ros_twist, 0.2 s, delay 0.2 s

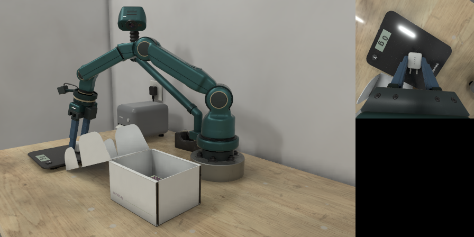R 242 -367 43, 11 -25 -96, -91 -42 0, 35. Camera 592 525 318, -64 -74 -21, -76 65 0

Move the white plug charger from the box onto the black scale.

twist: {linear: {x: 0.000, y: -0.002, z: -0.003}, angular: {x: 0.00, y: 0.00, z: 0.00}}
gripper: {position: 0.024}
